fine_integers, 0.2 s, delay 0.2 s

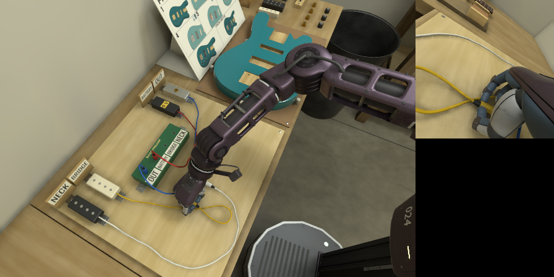R 511 37 0, -8 3 -100, 37 93 0, 2, tips 15 28 90, 18 46 92, 5 38 53, -9 36 47, -18 35 43. Base. Camera 414 196 656, 18 -48 -86, -93 -38 1
51133,3724,-11,-5753,-29999,-268,157,1523,2780,9038,1786,4630,9198,549,3763,5251,-888,3568,4689,-1844,3502,4263,0,0,0

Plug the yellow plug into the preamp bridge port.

51077,4076,438,-5506,-30112,-216,0,1582,3574,8717,1747,3843,8784,549,3765,5243,-906,3588,4665,-1788,3426,4334,1,-2,0
